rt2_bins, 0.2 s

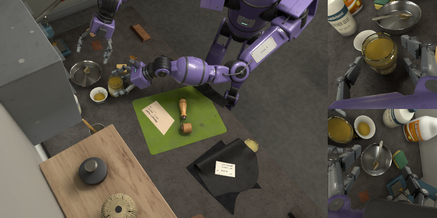R 609 -560 189, 45 -21 -87, 35 -85 39, 103. L 629 -434 57, 28 -74 -62, -93 -36 1, 93. Camera 1301 -9 1148, -50 -14 -85, -39 92 8

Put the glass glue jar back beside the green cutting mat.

0 128 128 128 128 128 128 50 130 122 124 128 129 129 76
